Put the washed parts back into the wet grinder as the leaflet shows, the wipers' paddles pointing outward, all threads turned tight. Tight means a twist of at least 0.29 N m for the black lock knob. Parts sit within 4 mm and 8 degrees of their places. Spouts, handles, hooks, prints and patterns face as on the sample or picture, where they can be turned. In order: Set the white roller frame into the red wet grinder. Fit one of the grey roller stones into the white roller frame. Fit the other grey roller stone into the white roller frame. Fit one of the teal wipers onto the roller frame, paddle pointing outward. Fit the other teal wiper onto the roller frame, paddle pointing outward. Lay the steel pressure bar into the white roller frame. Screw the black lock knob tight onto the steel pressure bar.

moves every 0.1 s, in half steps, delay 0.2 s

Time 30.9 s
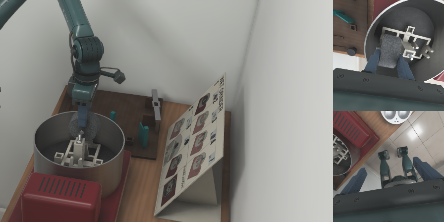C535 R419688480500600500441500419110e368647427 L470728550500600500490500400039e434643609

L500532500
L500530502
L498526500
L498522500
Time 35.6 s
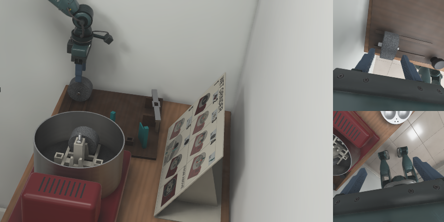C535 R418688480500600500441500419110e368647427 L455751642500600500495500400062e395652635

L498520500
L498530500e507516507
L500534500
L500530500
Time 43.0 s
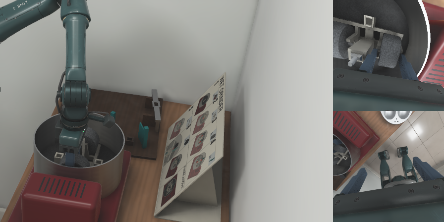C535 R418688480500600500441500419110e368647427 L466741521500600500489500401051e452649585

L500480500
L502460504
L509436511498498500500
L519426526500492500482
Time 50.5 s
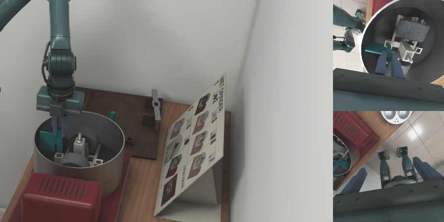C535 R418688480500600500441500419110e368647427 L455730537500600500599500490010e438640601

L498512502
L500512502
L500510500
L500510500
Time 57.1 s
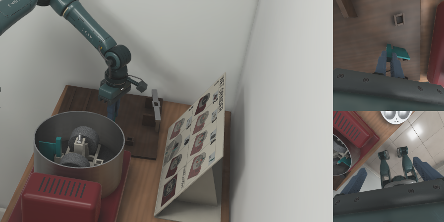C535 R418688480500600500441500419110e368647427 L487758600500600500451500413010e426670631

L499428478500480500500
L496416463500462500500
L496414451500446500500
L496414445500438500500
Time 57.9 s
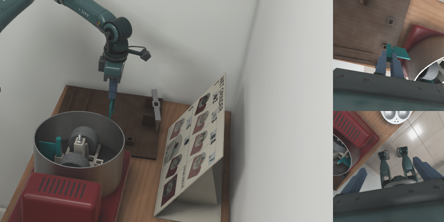C535 R418688480500600500441500419110e368647427 L485725585501600500506500400010e427667630

L496440429500440500500e528464467
L493450419498440500500
L495462405498438498500
L494482399498438498500
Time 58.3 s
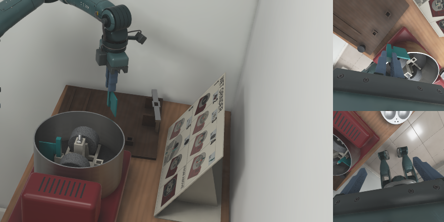C535 R418688480500600500441500419110e368647427 L484711570500600501550501413010e433660622

L494502397498436500500
L493528405498436500500
L494550413498436498500
L496570433498440498500
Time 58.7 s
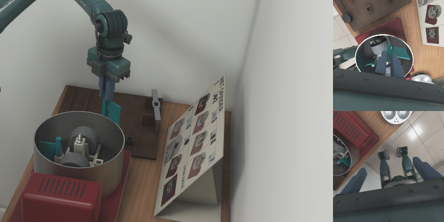C535 R418688480500600500441500419110e368647427 L482709548500600501584501445010e439644605

L499582456498444498500
L501574478498462500500
L501552494498482500500e518512486
L500528500e508510499
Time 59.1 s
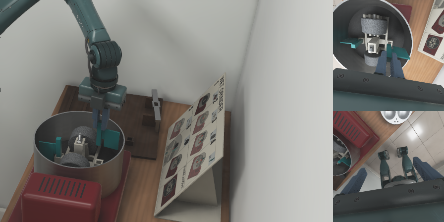C535 R418688480500600500441500419110e368647427 L481725535500600501599500485010e444642593

L500508500500498498500e502504500
hold
hold
hold
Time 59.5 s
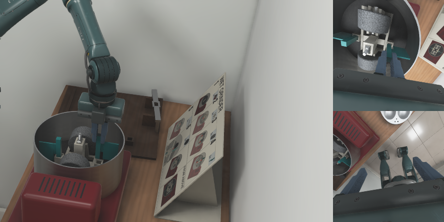C535 R418688480500600500441500419110e368647427 L481730535500600500599500490010e445643592

L502504500
L504508498
L506510497
L506510497
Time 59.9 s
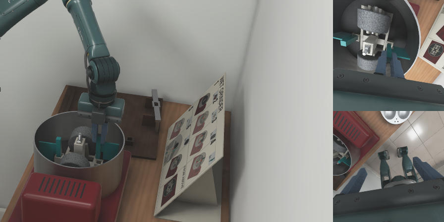C535 R418687480500600500441500419110e368647427 L481731535500600500599500490010e446643592

L504510498
L500510500
L500512500
L500512500
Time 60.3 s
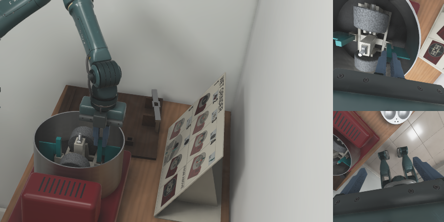C535 R418688480500600500441500419110e368647427 L482733534500600500599500490010e447644591

L500510500
L500512500
L500516500
L502516502
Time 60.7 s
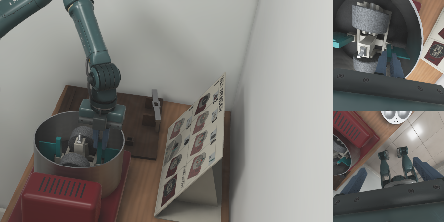C535 R418687480500600500441500419110e368647427 L482735534500600500599500490010e447645590

L502518502
L500518502
L500518500
L500518500
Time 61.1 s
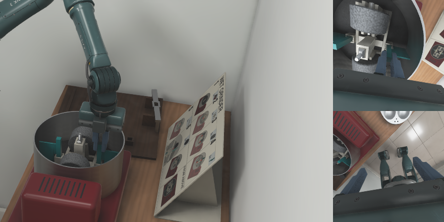C535 R418688480500600500441500419110e368647427 L482737534500600500599500490010e448645590

L502518500
L502518502
hold
hold
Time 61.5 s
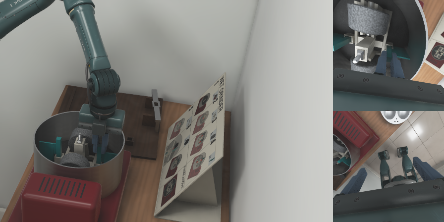C535 R418687480500600500441500419110e368647427 L482738534500600500599500490010e449646589

L500510502500500500512
L500502502
hold
L500496500
L500480500
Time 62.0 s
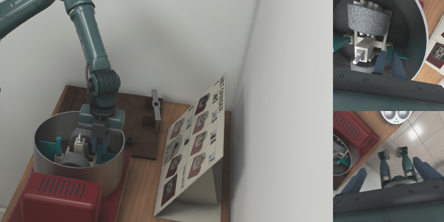C535 R419688480500600500441500419110e368647427 L482739534500600500599500490022e448646589

L502462502
L510448519500498500500
L519444541502498500525
L528454568504496500500
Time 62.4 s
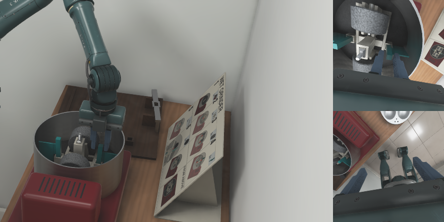C535 R418687480500600500441500419110e368647427 L482733535500600500599500490022e446644592

L536472591506494501500e479514556
L543492602506494501500e486524555
L544510604508494499500e491526545
L541522601508494499500
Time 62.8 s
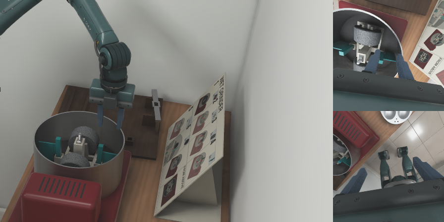C535 R418687480500600500441500419110e368647427 L489724551500600503600500494047e441646603

L541530599508494499500
L541536599508494499500
L539538599508494501500
L539540597508494501500
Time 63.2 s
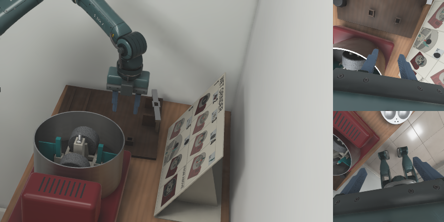C535 R418688480500600500441500419110e368647427 L498729573500600508600500498047e440652611

L539542597508494499500
L539544595508494499500
L537546595508494499500
L537544595508494499500
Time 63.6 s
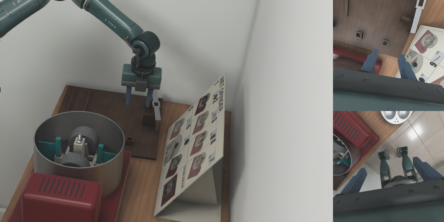C535 R418688480500600500441500419110e368647427 L507738594499599513600500503047e443660613

L537546595508494499500
L538548591506494499500
L536546587506496501500
L527540566504498500500
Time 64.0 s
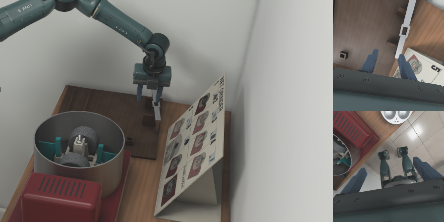C535 R418687480500600500441500419110e368647427 L515748615499598518600500507047e447669612

L518530538502498498500
L510516517
hold
hold
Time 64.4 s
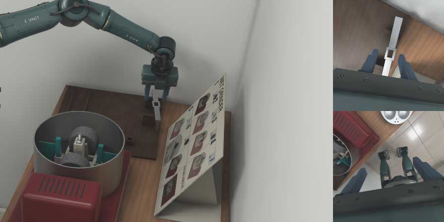C535 R418687480500600500441500419110e368647427 L520756627498598520600500509047e452676608

hold
L503506494
L505514493
L505522495
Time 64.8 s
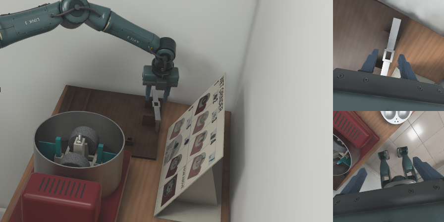C535 R418687480500600500441500419110e368647427 L521757627498598520600500509047e452676608

L502526496500502500500
L500522498
L500516500
L500508500
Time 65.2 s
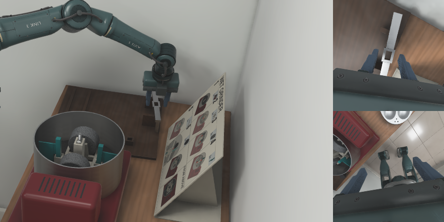C535 R418688480500600500441500419110e368647427 L522762626498598520600500509047e454679606

hold
hold
L500500500500500500469
hold
hold
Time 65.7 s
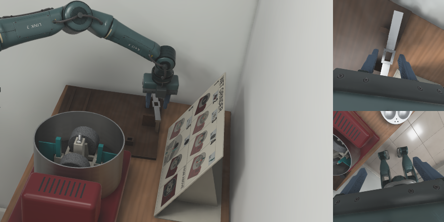C535 R418688480500600500441500419110e368647427 L522763626498598520600500509047e454679606

hold
hold
hold
hold
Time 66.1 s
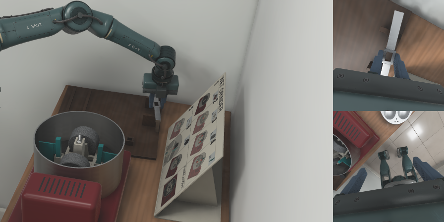C535 R418688480500600500441500419110e368647427 L522763626498598520600500509025e454679606

hold
L498482498
L495464493
L485442474e474470535
L477426455500502500500e460466546
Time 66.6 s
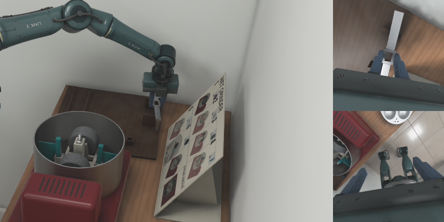C535 R419688480500600500441500419110e368647427 L521759626498598520600500508025e453677607

L471418440500504500500
L463420433500504500500
L460420429500506500500
L458420427500506502500
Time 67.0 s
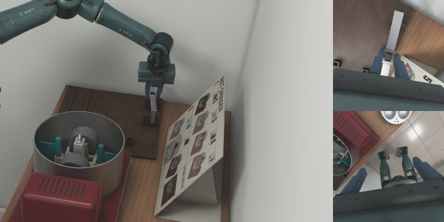C535 R419688480500600500441500419110e368647427 L515743614499598521600499506025e444669616

L458422427500504502500
L457426422500504500500
L455434420500506500500
L451438416500506502500
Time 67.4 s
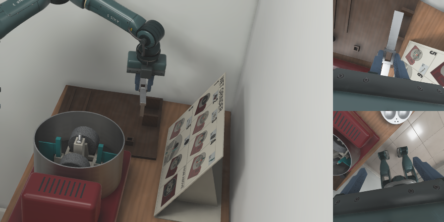C535 R419688480500600500441500419110e368647427 L505727598500598521600499503025e438659618

L450446412500504502500
L450454410500504500500
L446464407500506500500
L445472405498506500500e501468470
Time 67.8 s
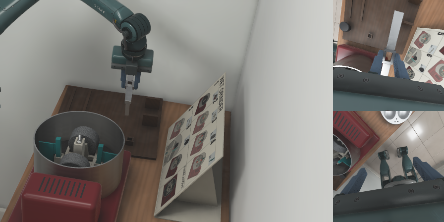C535 R419688480500600500441500419110e368647427 L495715580501598521600499499025e436650614

L445482403498506502500e506470464
L443490401e510466453
L443500401500504500500e512466445
L443508401498506500500
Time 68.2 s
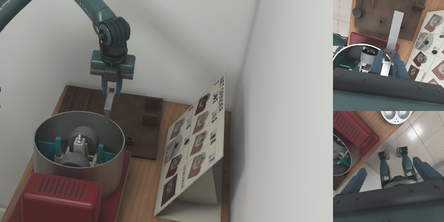C535 R419688480500600500441500419110e368647427 L482711559501598521600500495025e437642605

L445524405498506502500
L450542414500504502500e527492437
L467548442e533514460
L483544470498502502500e526520481
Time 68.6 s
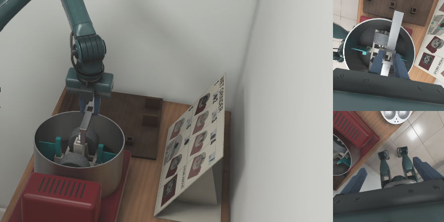C535 R418688480500600500441500419110e368647427 L471717540502598522600500491025e441637592

L495528489e515514494
L498510498
hold
hold
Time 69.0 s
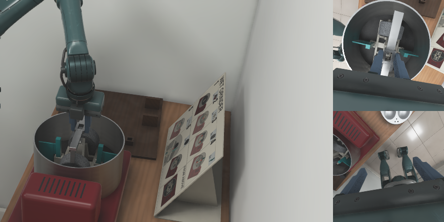C535 R419688480500600500441500419110e368647427 L469723536502598521600500490025e444640589

L498508500
L498516502
L498518502
L498518500500502500500
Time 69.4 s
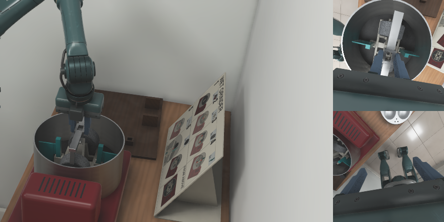C535 R418688480500600500441500419110e368647427 L468725536502598521600500490025e445641589

L498518500
L500516500
L500516500
L500516500
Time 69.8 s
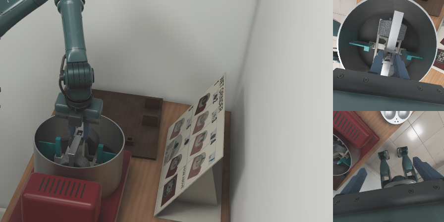C535 R418688480500600500441500419110e368647427 L468729536502598521599500489025e446642588

L500516500
L500514500
hold
hold
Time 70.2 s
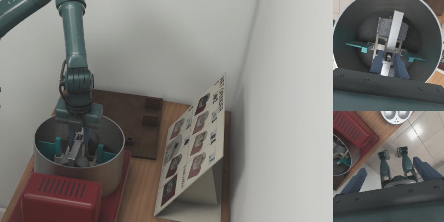C535 R418688480500600500441500419110e368647427 L468733536502598521599500490025e447643587

hold
L500504500500500500511
hold
hold
hold
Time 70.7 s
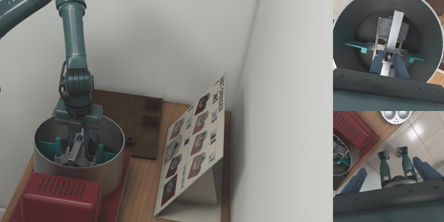C535 R418688480500600500441500419110e368647427 L468734536502598521599500489034e448643587

L500490500
L500476500
L494464513
L485462539498500500500
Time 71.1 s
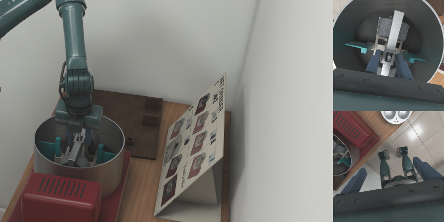C535 R418688480500600500441500419110e368647427 L468732536502598521599500489036e447642587

L476468566496498500527e465516593
L468480585492498501500e456538618
L468492585492500501500e452552615
L471500573496500502500e460570600
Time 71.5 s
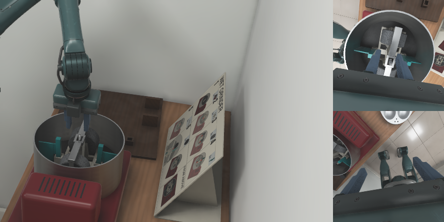C535 R418688480500600500441500419110e368647427 L464725546502598518600500490042e439645606

L475504561498500502500e462568582
L477510560496500502500e447532560
L474518563496502500500e427482540
L474526565496500500500e415448520
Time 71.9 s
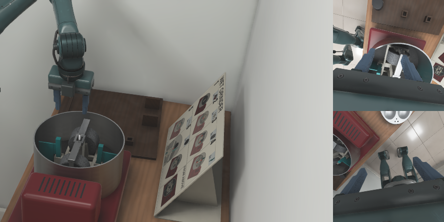C535 R419688480500600500441500419110e368647427 L458725562501599513599500490063e429657625

L474538567496500502500e418450513
L474556571494500501500e428470512
L474572567492500501500
L475582560494498501500
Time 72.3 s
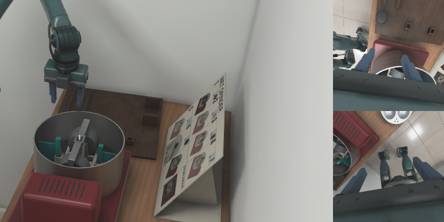C535 R418688480500600500441500419110e368647427 L453733576501600508599500490063e411649629

L478586554494498501500
L480588550494500501500
L485574541494500501500
L489552525
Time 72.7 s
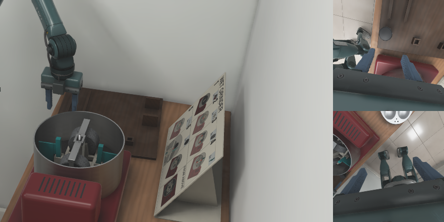C535 R418688480500600500441500419110e368647427 L448750588501600502600500490063e408649630

L495530511
L498512504
hold
hold
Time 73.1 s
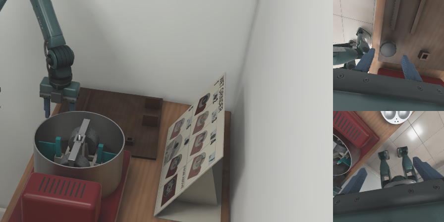C535 R418688480500600500441500419110e368647427 L446761593500600500600500490063e411651630

L500502500
L500512502
L499524506500498500500
L499534506
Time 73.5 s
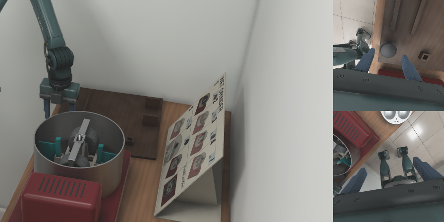C535 R418688480500600500441500419110e368647427 L446762593500600500600500491063e412652630

L500536502
L500530500
L500522500
hold
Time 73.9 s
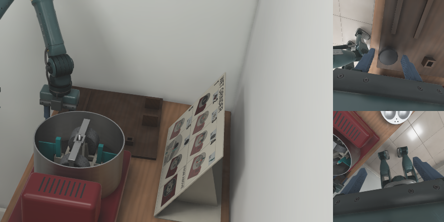C535 R418688480500600500441500419110e368647427 L446769594500600500600500491063e416656631

L500502500
hold
L500500500500500500469
hold
hold
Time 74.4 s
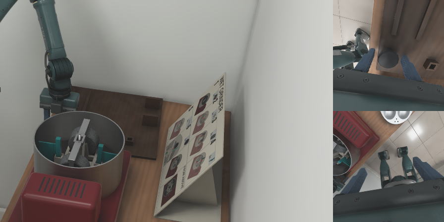C535 R418688480500600500441500419110e368647427 L446770594500600500600500491062e417657631

hold
hold
hold
hold
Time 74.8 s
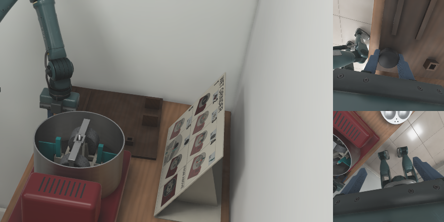C535 R418688480500600500441500419110e368647427 L446770594500600500600500491039e417657631

hold
L500480498500500500490
L500456496
L506428485
L511408475
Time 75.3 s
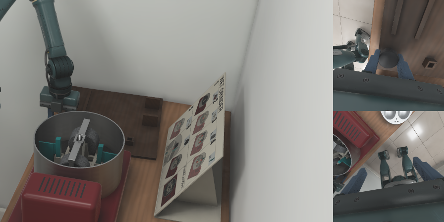C535 R419688480500600500441500419110e368647427 L446766594500600500600500491038e414654631

L512398467e450470498
L514398463e458482501
L517400456
L520406448
